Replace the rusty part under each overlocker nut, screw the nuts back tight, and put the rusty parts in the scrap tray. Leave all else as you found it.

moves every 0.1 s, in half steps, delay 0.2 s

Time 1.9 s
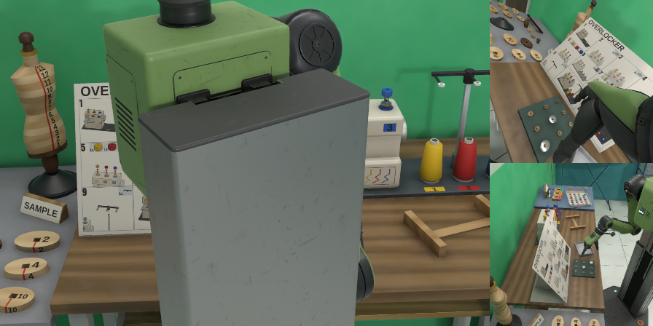C529 R479679521500600500449500586072t515488623i515605624m506544574r490540566e530660444

B493500563
B492499568
B491499573
B491499577
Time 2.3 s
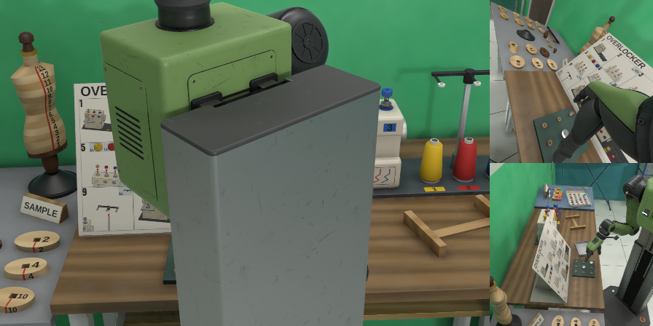C529 R466679516500600500436500577072t515488623i515605624m506544574r490540566e528660449

R498500498 B491499580
B491499583
B490499586
B490499587
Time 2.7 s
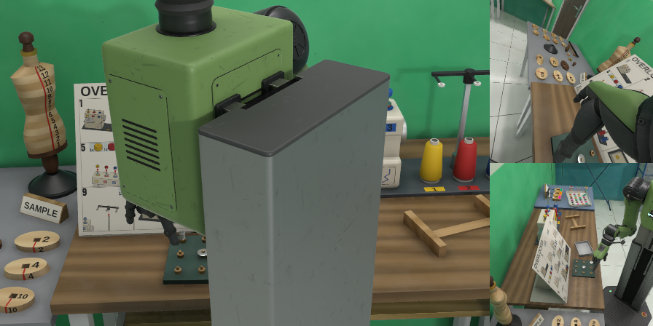C529 R449679506500600500420500561072t515488623i515605624m506544574r490540566e525660454

B490499588
B490499589
B490499589
B490499588
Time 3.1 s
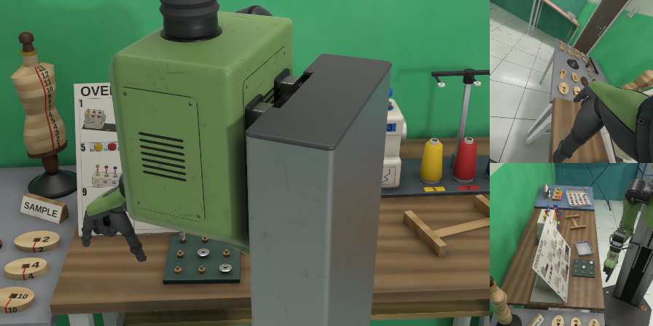C529 R434679491500600500408500539072t515488623i515605624m506544574r490540566e520660459

B490499586
B490499584
B491499581
B491499578
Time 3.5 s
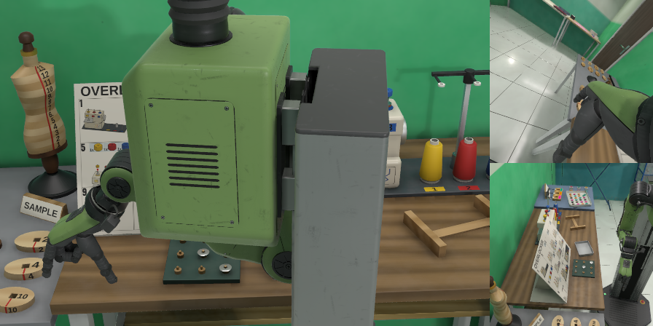C529 R423679473500600500401500515072t515488623i515605624m506544574r490540566e515660463

R500500500 B492499573
B492499568
B493499563
B493499558
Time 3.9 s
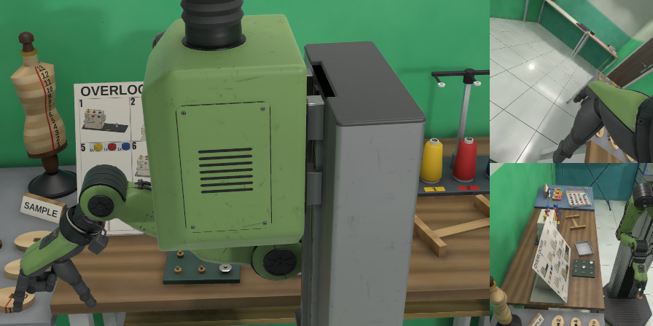C529 R417679455500600500400500493072t515488623i515605624m506544574r490540566e509660465

B494499552
R500500500 B495499546
B496499539
B497500532
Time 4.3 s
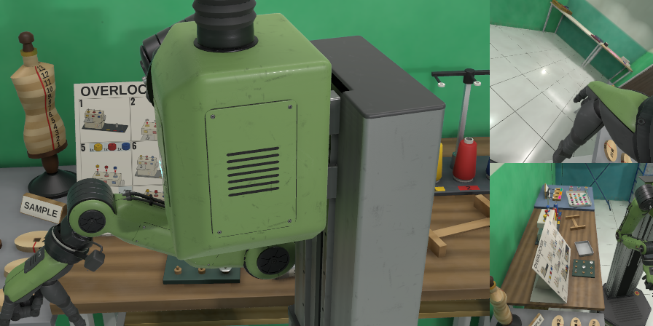C529 R416679441500600500403500477072t515488623i515605624m506544574r490540566e504660466

R500500500 B497500524
B498500517
R501500502 B499500509
B499500501
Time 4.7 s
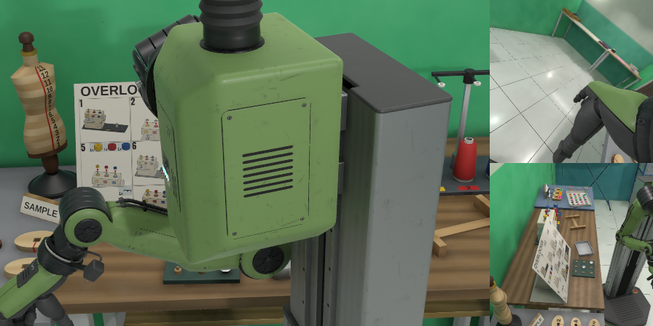C529 R416679434500600500405500468072t515488623i515605624m506544574r490540566e501660467

B494500491
B487500480
B480500468
B473501458
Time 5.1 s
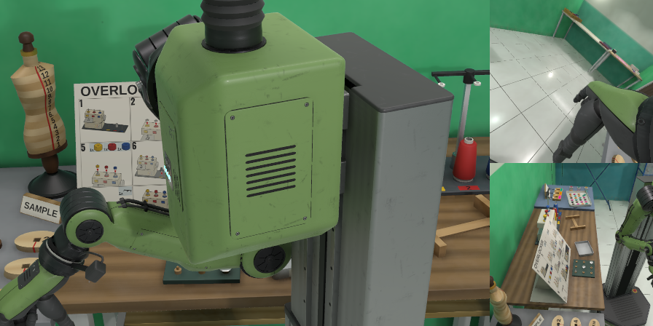C529 R417680434500600501405500469072t515488623i515605624m506544574r490540566e502660467

R504498502 B466501448
B460502440
B456503432
R503498500 B452503425
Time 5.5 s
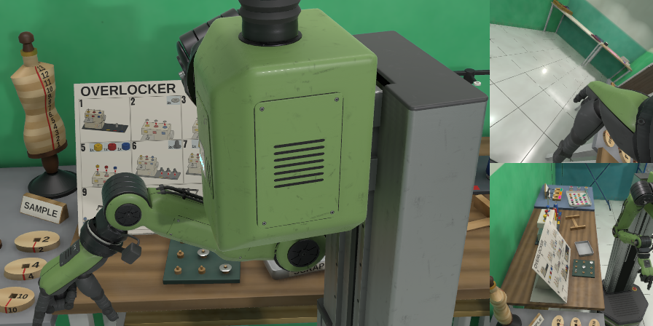C529 R431680448500600501402500480072t515488623i515605624m506544574r490540566e516660470

B448504421
B444504417
R503500500 B442505413
B441505413
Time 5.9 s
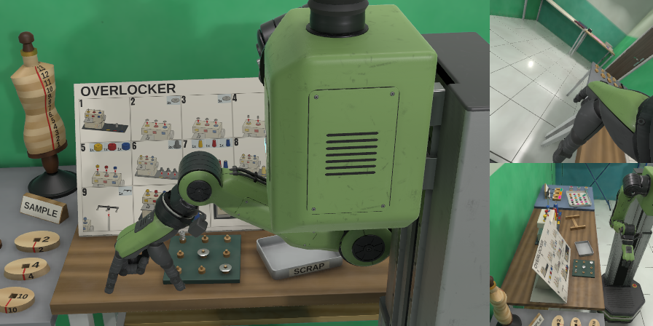C529 R457679469500600501400500501072t515488623i515605624m506544574r490540566e544660472

B441505412
B442505415
B444505417
B446505422
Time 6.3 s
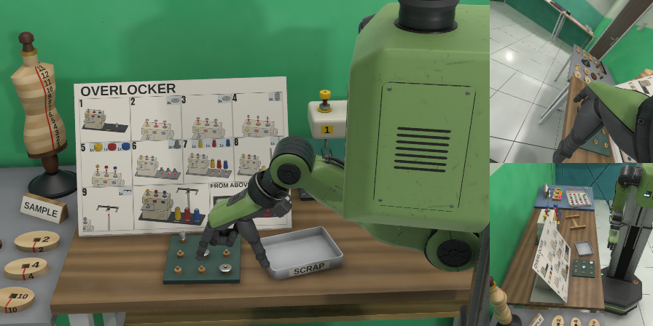C529 R494679485500600501403500526072t515488623i515605624m506544574r490540566e579660467

B450505427
B454504434
B459503443
B464503451
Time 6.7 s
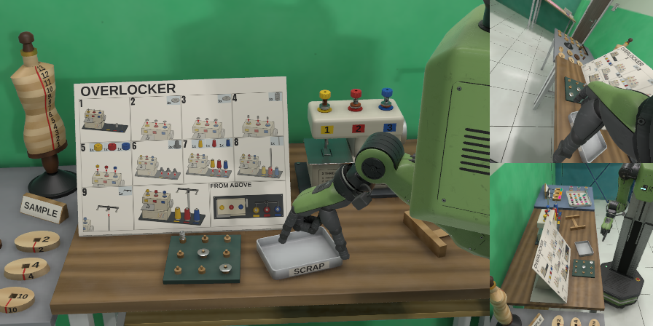C529 R530679491500600501412500547072t515488623i515605624m506544574r490540566e609660454

B470502458
R496500501 B476502468
B484502479
B491501487
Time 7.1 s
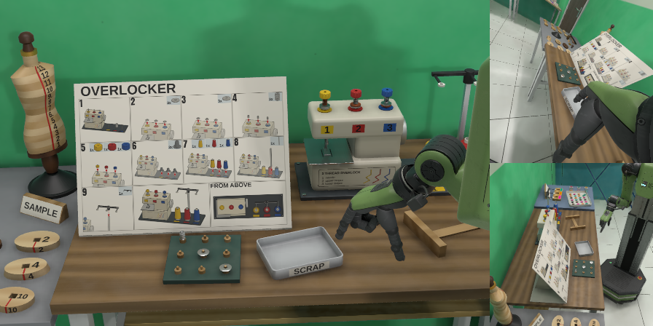C529 R553679490500600501419500559072t515488623i515605624m506544574r490540566e628660442

R496502502
hold
hold
hold
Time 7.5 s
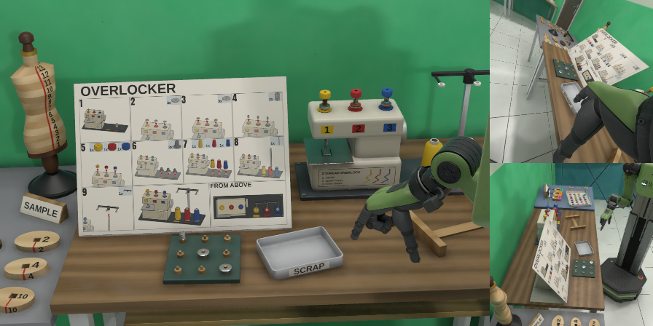C529 R557679489500600501421500561072t515488623i515605624m506544574r490540566e633660438

hold
hold
hold
hold
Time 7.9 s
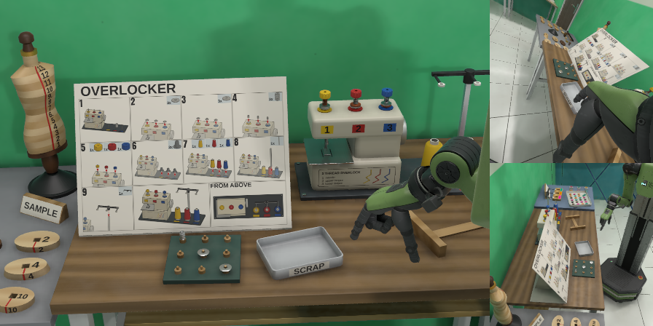C529 R557679490500600500421500561072t515488623i515605624m506544574r490540566e632660438

R497498510502500498500t500507502i500488502
R493494522502500496500t500512501i500483501
R487488543504500494500t500511501i500485501
R482482563509500490500t500511500i500489500
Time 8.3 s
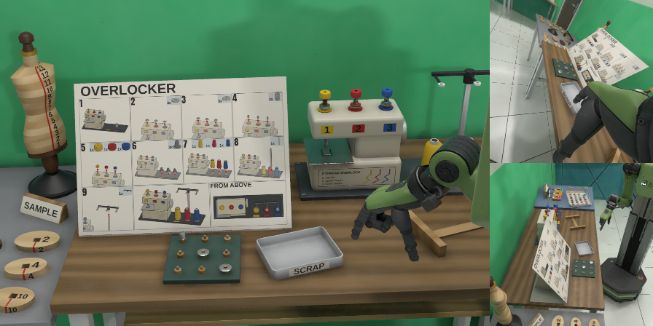C529 R557679491501600501421500561066t515491624i515599625m506544574r490540566e632660439

R479476581511502489500t500510500i500487500
R481468591513504489500t500512500i500488500
R484460595515508489500t500511500i500489500
R491456594515508491500t500510500i500495500
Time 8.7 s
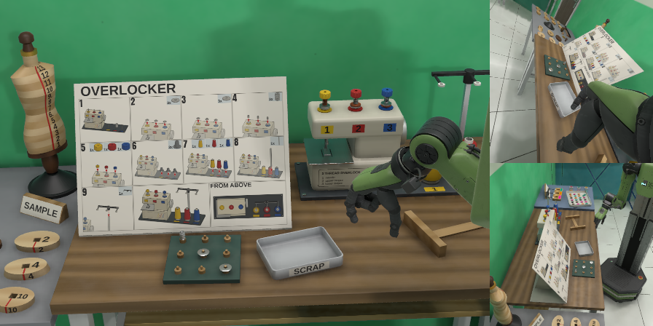C529 R554675505508599507422502562042t515505625i515581626m506544574r490540566e626663453

R495452592516510493500t500510500i500496500
R497450592516510493500t500503499i500494499
R499448590516512495500t501520496i502476494m500500498r500500498
R503446588516512495500t500503500i499500500m500500501r500500499
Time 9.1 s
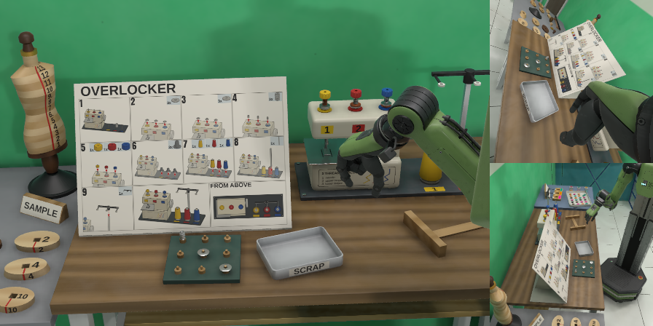C529 R552666524515597517426499567026t515518625i516573626m506543574r490540566e619661474

R507444587518512497500t501518496i501486496m500500499r500500499
R511442587518512499500t499494502i498513503m500500501r500500501
R513442585518512499500
R515440583518512499500i499512502m500500501
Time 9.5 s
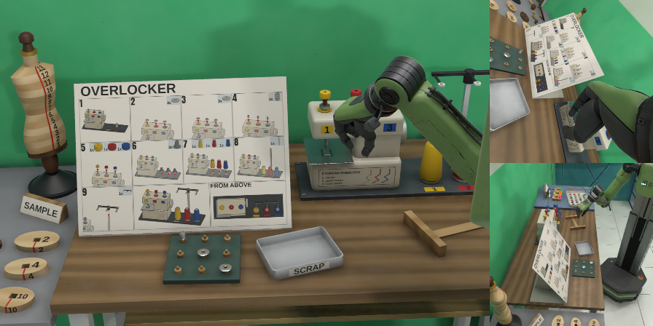C529 R552655542519594527432493573007t516530622i516561623m506543573r490540565e615655491

R515438581520512501500
R517436581522510501500i500501500
R521436577522510501500
R523436578522510503500
